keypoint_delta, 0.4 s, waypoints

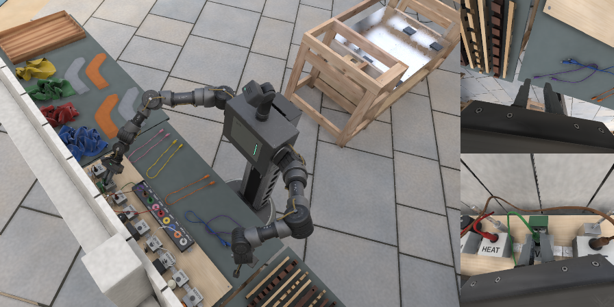R -532 1665 901, -40 69 -60, -83 0 55, 12. L 223 1503 455, 22 94 26, -76 0 65, 27. Base. Camera 1745, 8 83 56, 100 -9 0

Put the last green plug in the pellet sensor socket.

R499511500492503508513503494 L499500499 B500500500
